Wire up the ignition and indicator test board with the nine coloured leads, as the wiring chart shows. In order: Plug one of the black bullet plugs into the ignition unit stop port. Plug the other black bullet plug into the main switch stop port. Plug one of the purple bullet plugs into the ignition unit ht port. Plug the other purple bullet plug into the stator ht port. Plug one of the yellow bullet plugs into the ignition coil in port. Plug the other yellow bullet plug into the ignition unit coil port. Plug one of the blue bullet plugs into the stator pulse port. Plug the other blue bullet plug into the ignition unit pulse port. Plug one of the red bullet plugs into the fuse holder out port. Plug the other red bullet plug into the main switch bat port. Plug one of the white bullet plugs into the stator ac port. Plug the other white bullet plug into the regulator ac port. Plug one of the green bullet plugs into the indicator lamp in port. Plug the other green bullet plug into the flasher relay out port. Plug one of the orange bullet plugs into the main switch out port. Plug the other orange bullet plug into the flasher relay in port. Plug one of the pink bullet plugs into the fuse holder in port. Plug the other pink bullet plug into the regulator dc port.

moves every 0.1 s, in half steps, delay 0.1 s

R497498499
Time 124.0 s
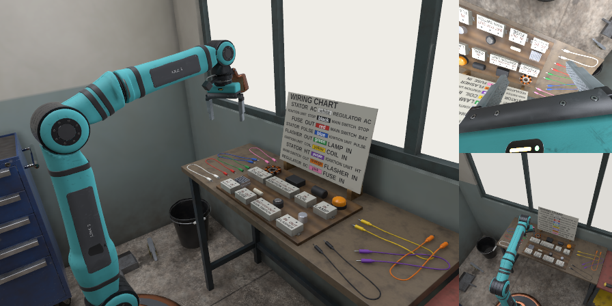C523 R486583538500600500408500539110

E504510
E513536
E526568
E536594
E539602
E533586
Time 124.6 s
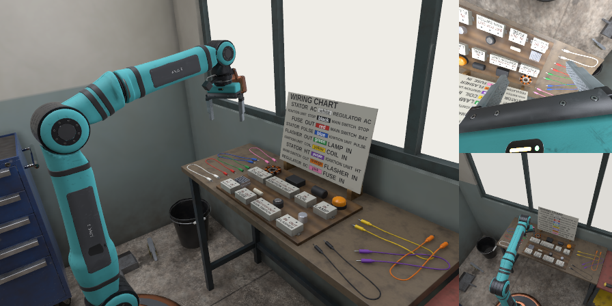C523 R486584538500600500408500539110

E521555
hold
hold
hold
hold
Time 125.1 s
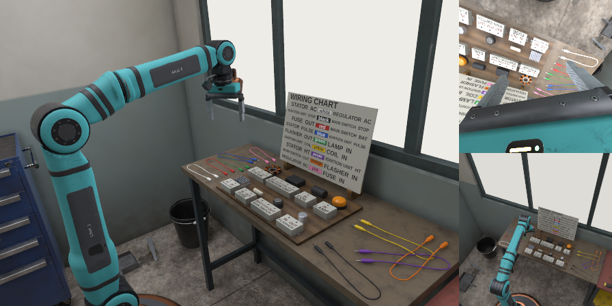C523 R486584538500600500408500539110

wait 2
R494472476509508496460
R493448453518518490460
R490420428527526486460
R489406415531532481460
R490400409532534479460
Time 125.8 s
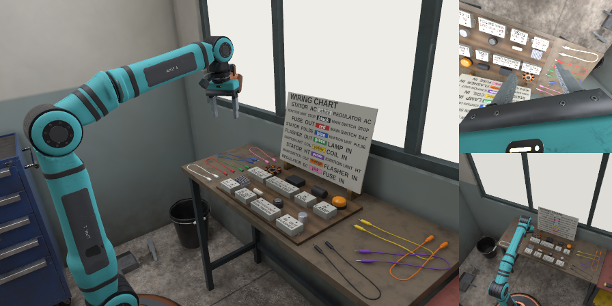C523 R486576531504600508412500547070

R488396406531534478460
R488394404530534477460
R489394403529534475464
R490394403530536473500
R491394401528536471500
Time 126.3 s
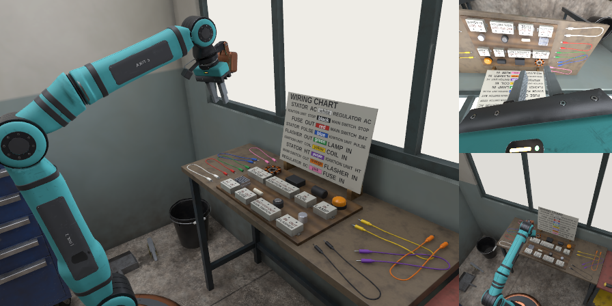C523 R484557514522594525424500565028

R492394402527534470500
R492396404524534470500
R492406414520530472500
R494422427517526477500
R495446451
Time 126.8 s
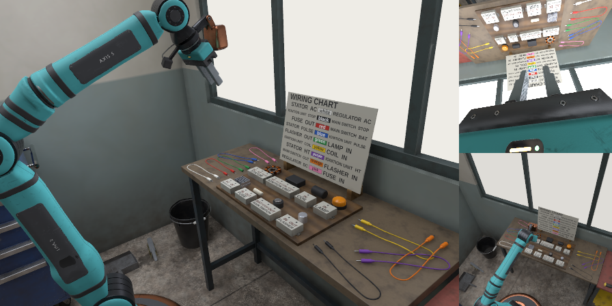C523 R483540498542585533439500579028

R497470470506510492500
hold
hold
hold
R499498497
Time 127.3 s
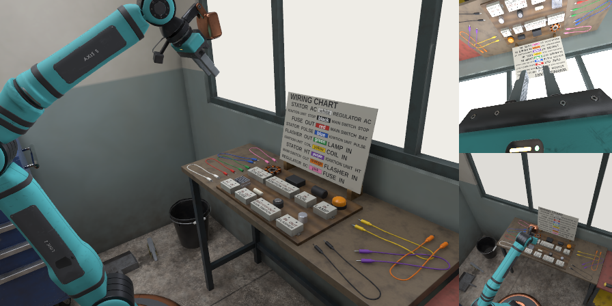C523 R482534492550580533445500583028

hold
hold
R499498497
R499496494
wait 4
B504498500
B514491500
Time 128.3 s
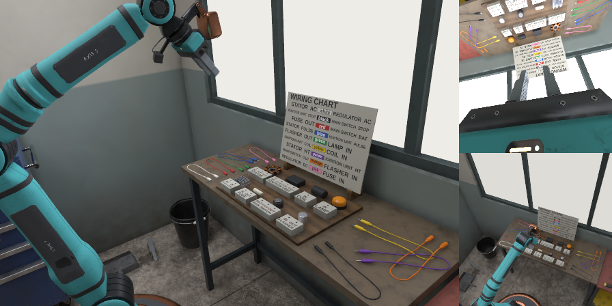C523 R483533492550580533445500584028

B528481500
B538474500
B540474500
B533479500
B520487500
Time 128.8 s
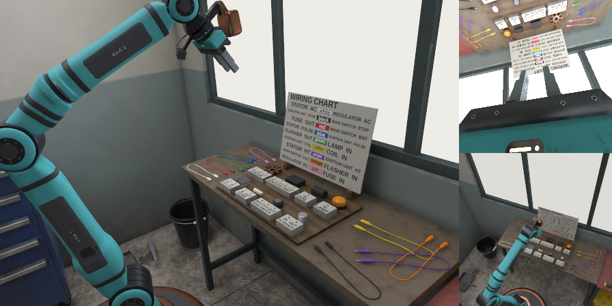C523 R498534502550580533445500584028

hold
hold
hold
hold
hold
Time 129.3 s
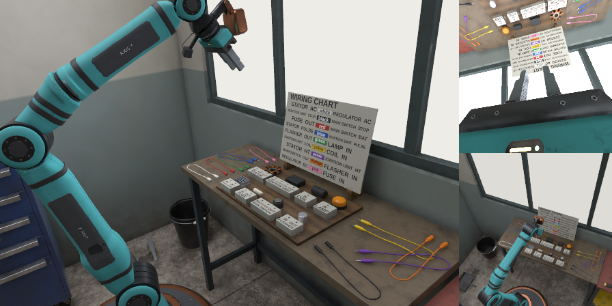C523 R501534504550580533445500584028

hold
hold
R510524485496512507497
R521552471491524513500
R533578457488536523500
R537590450486540527500
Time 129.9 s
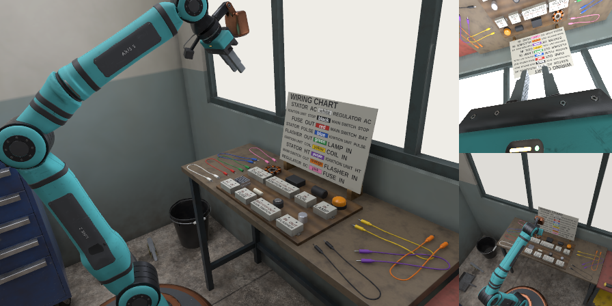C523 R503538502549582528450500587025

R539592448487542527500
R538594447489544528500
R539594447490544529500
R538596445491544531500
R540596447493544531500
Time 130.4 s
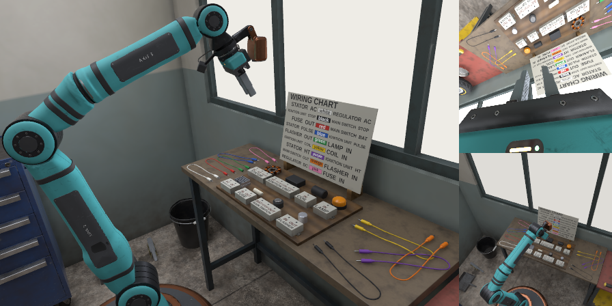C523 R510555493538592510476499597025

R538594447495544532500
R539596448497544532500
R538594448499544530500
R538596448501544530500
R537596448502544530500
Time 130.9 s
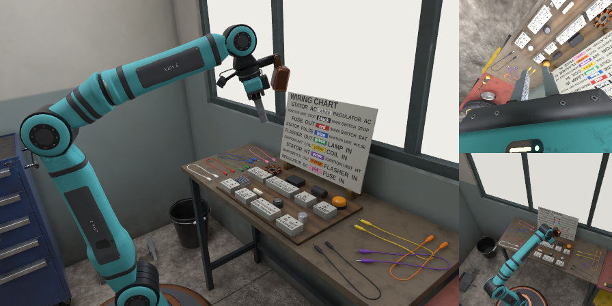C523 R518574483520598500504499600025

R536594447504544532500
R538596447506542531500
R537596448508542531500
R539594447509544529500
R536594447511544528500
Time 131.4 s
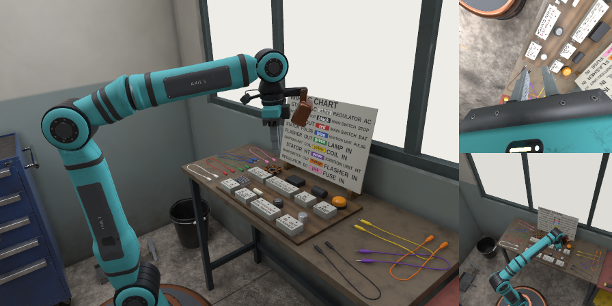C523 R525590475502600500529499596025

R536594446512544527500
R536594447514544527500
R536594448515542526500
R537596448517542525500
R538596449518542524500
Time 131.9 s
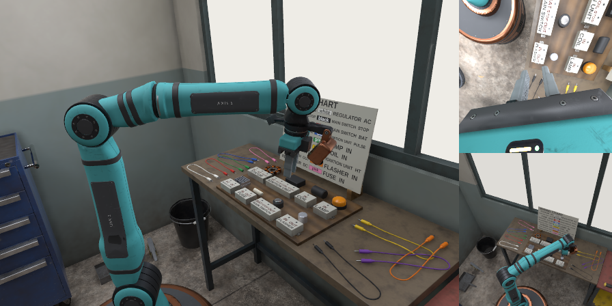C523 R532608465485598510555500584025

R536596448519544523500
R536594447521544522500
R536596448522544521500
R537596447524544518500
R537594447525544516500
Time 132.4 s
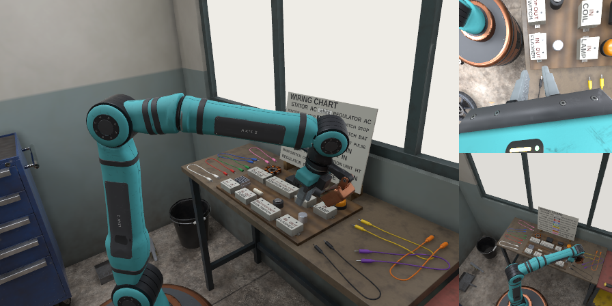C523 R539626456476593528576500565025

R536592450526542515500
R531584454524538514500
R528570461522532511500
R518548471514524508500
hold
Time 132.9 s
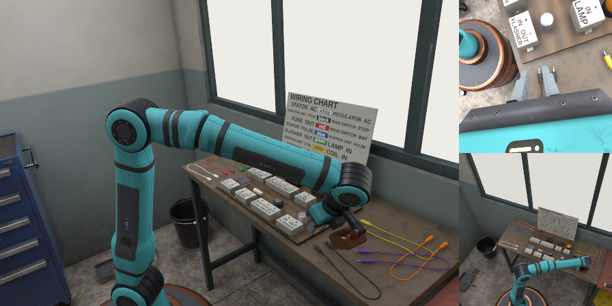C523 R546643447477584549590500543025

hold
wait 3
R498498499
R497498501
hold
hold
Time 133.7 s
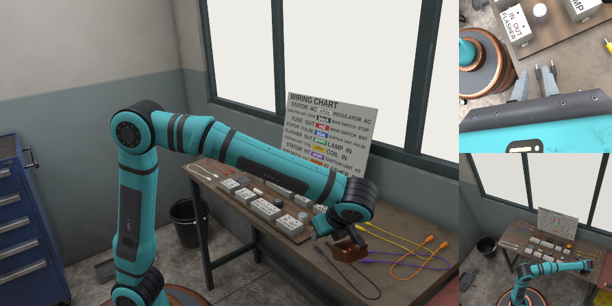C523 R548647445478582553593500537025

R497520501
R497542501
R497556501500498500500
R497556501
R498546499
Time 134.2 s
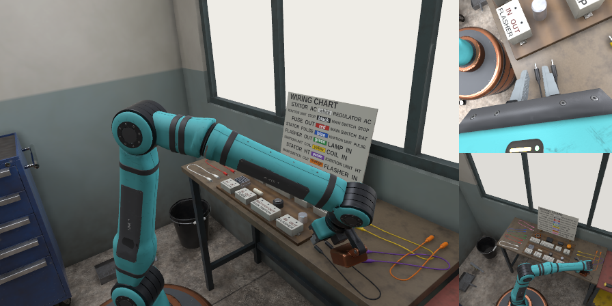C523 R548653445478582553593500538025

R498532499
R496518498
hold
hold
R498500499501500498474
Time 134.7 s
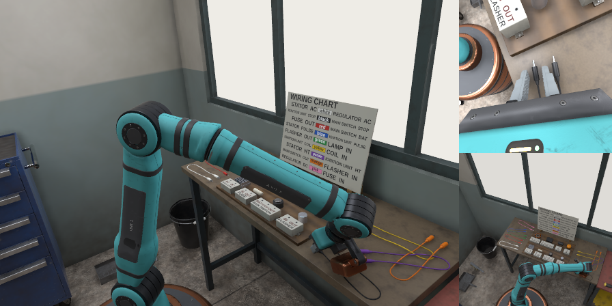C523 R547658445478582553592500538025

R498498499
hold
R498498499500500500500
R498496499
R498486499
R499472497
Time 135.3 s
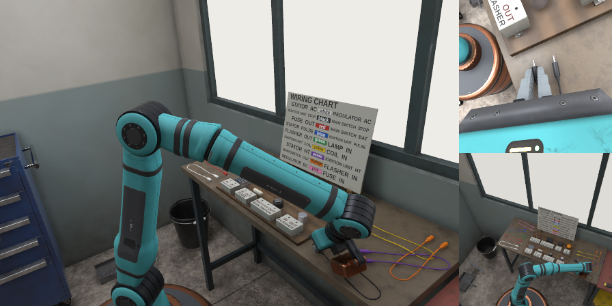C523 R547658445478582553592500538010

R500454494
R502444490
R502452490
hold
hold
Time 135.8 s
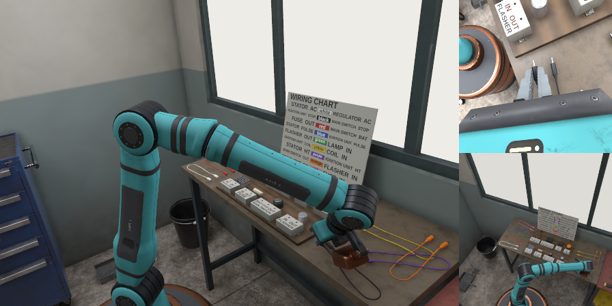C523 R548651444478582553592500538010

hold
hold
R496496498
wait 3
R496496498
hold
hold
R497462501493496497500
R498424506483490493500
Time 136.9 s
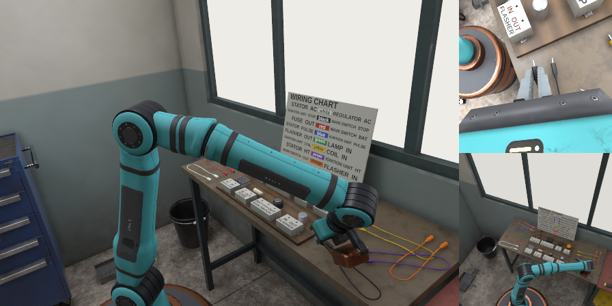C523 R548650444478582553592500538010

R498384510475484487500
R498360514471482486500
R498348514470480484500
R497342514469480482500
R497340514469478482500
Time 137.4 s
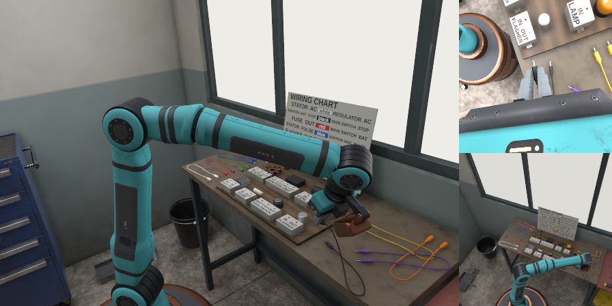C523 R548631446480590539589500546010

R498338515469478481500
R499338513470478480500
R500338514471480479500
R500338514471480478500
R500338514472480477500
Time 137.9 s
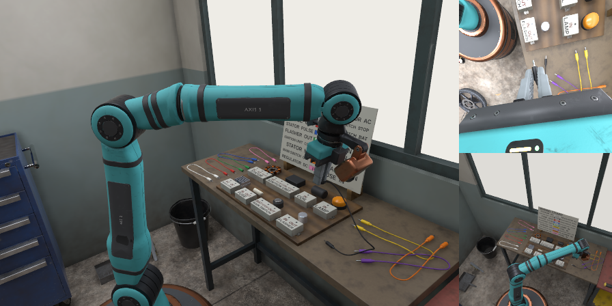C523 R548602448487598518581500558010

R501338516472478477500
R502338514471478475500
R504336511472478474500
R507338501471478472500
R515348478471476470500
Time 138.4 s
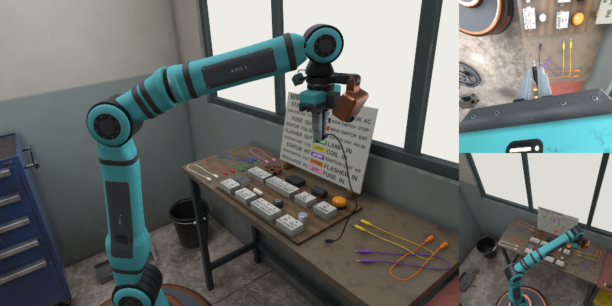C523 R549569451503600497572500570010

R524366453469474466500
R532402423470472462500
R538444400470472460500
R538500392471472459500
R534550396471472459500
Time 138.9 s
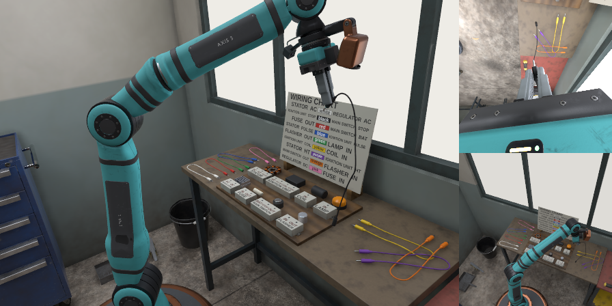C523 R554549441526595481559500581010

R524594430473474458500
R511620469476474459500
R497628518479478461500
R487626558482480464500
R481614593485484467500
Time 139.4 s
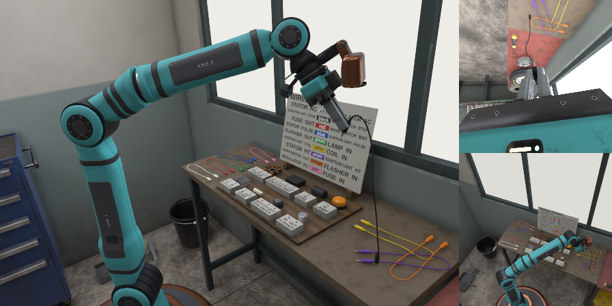C523 R559564431550582474546500589010

R477600616488484470500
R473586632489486472500
R473578639491488475500
R473574644492490477500
R473572645493490479500
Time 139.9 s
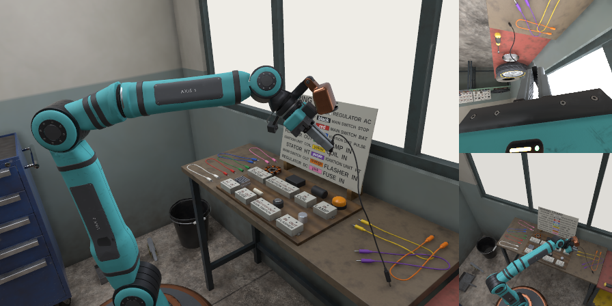C523 R555583454569567471538501593010

R474574644495492483500
R473576641497492486500
R476580640498494490500
R476582639
R477586636501496496500
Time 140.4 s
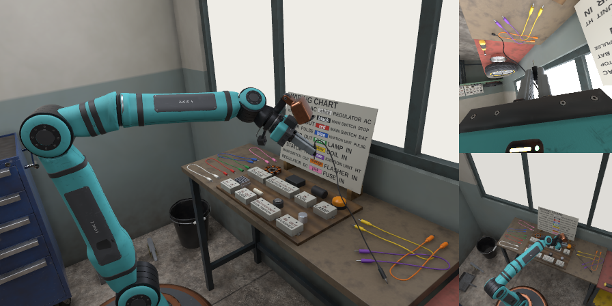C523 R551596478576559472534501594010

R478588635
R477588633
R478592632
R477592631
R479598624
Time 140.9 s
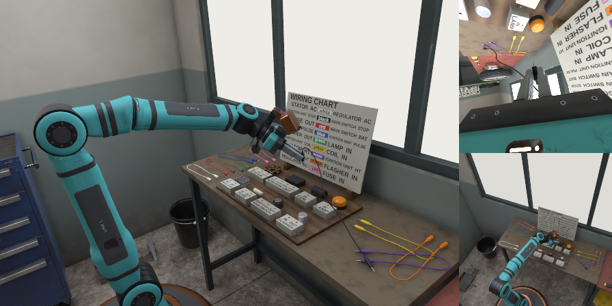C523 R547612503578557473533500595010

R482604601
R487610572
R491602541
R494584519
R496554508500500500500
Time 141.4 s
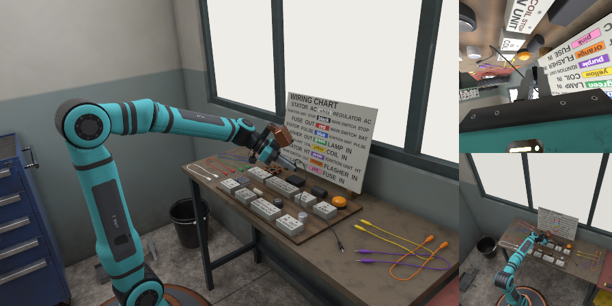C523 R544632522578557473532500595010

R496530501
hold
R497502499
hold
hold
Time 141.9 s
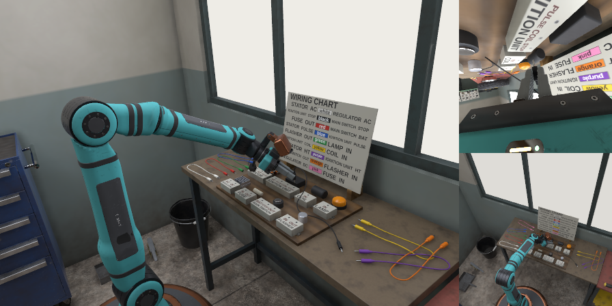C523 R544639523578557473532500595010

hold
hold
R499498498
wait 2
R496508499
R490518501499500498500
R490526501
R492526501
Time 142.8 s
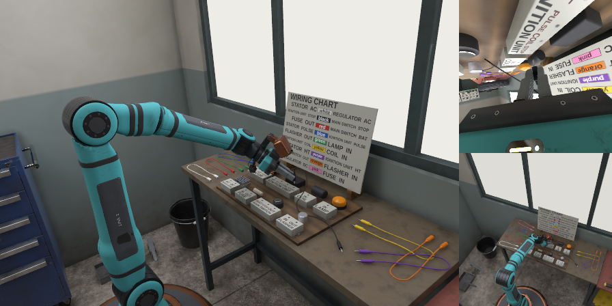C523 R544641523578557473533500595010

R496526499
R497526499
R497524499
R500522500
R499522498
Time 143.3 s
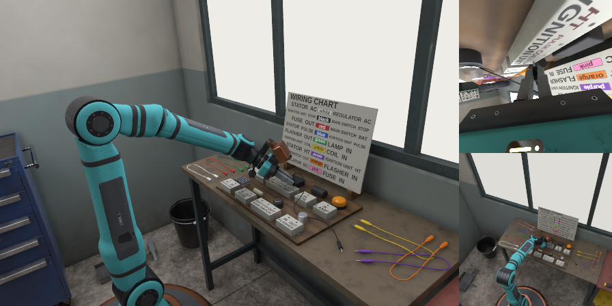C523 R543645523578556473532500595010

R499524498
R499520498
R499516498
R499504498
R499496498
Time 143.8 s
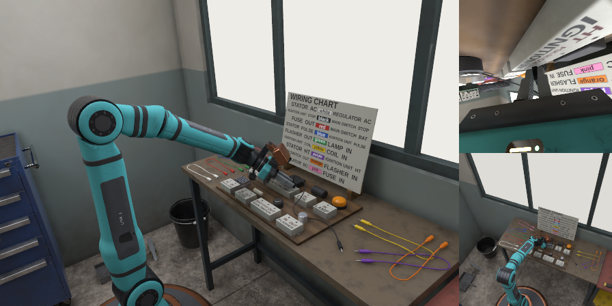C523 R543648523579555473532500595010

R499494498
hold
hold
hold
R497494499500500500510
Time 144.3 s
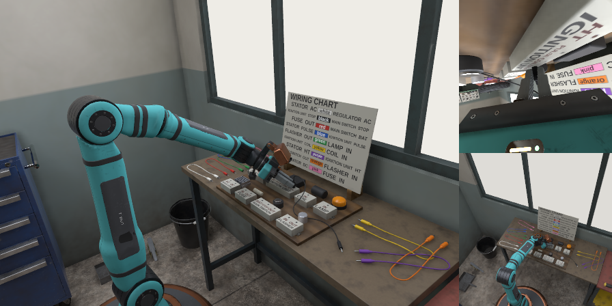C523 R543648523578557473532500595010

hold
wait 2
R496494501
R481474506
R467446509
R467414503501494504500
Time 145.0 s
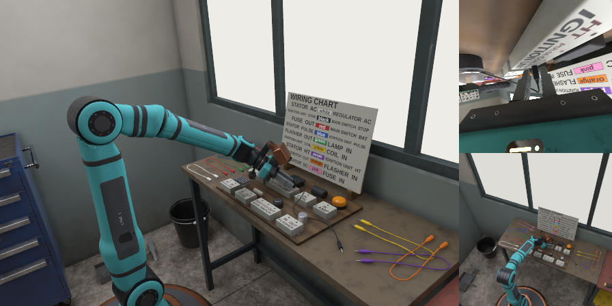C523 R543647523578557473532500595020

R477394489503486508500
R494410470505476515500
R507440456505466522540
R514470446506460527540
R517488442505456530540
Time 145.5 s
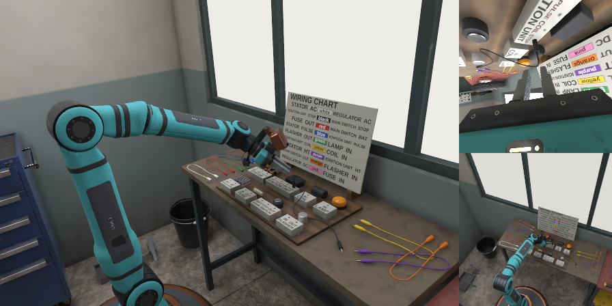C523 R540632520575564483521501598038

R519494439503456530531
R520494439502454528500
R520494438500454528500
R519496440498454528500
R519498441497454528500
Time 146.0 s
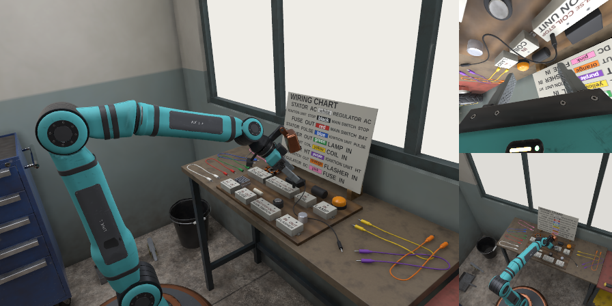C523 R543631509563578504492501600080

R520498442495454528500
R518498442493454529500
R520496441491454529500
R517498440490454528500
R519498441488454528500
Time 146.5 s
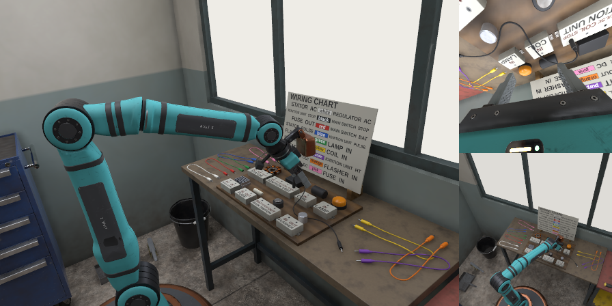C523 R547631498544588516464501593080

R517498440486454527500
R517498439485454526500
R516496440483456525500
R518496440482456524500
R517496440480456523500
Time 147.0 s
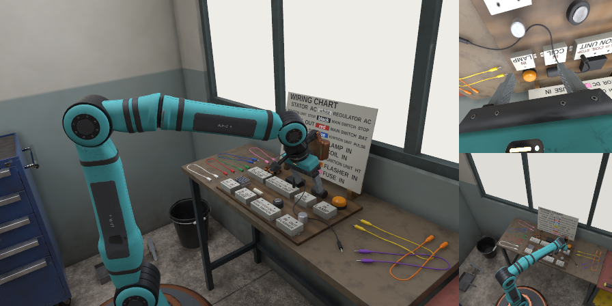C523 R551631488525595518440500580080

R517496439478456523500
R518496440475454521500
R517496440474454519500
R518496441474456516500
R518496440475456516500
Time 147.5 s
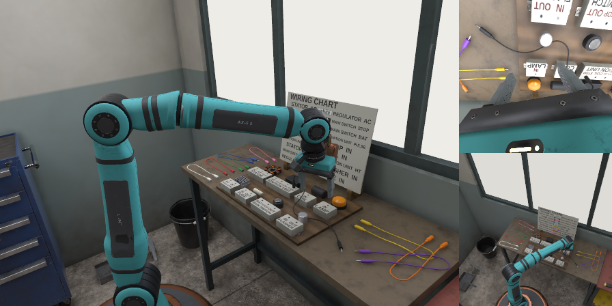C523 R555631476506600508418500557080

R517494439474456515500
R516494440471456514500
R517494440470456513500
R516494441469456509500
R517494441469454507500
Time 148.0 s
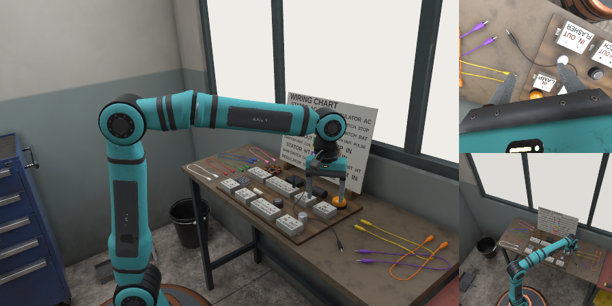C523 R558631465497600491405500531080

R517494439468454505500
R517492441470456505500
R515492445472460503500
R509492459480470502500
R505494476486482501500
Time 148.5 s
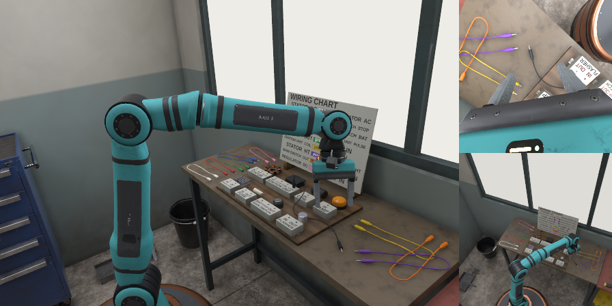C523 R562630455498596473400500506080

hold
hold
R498498498
hold
hold
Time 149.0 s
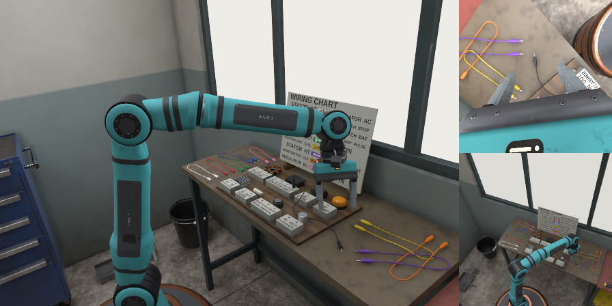C523 R562630452500594467400499498080

hold
R500534492500502498460
R502570484498506498460
R504604478496508500460
R504616476496508500471
R504614478496508500500
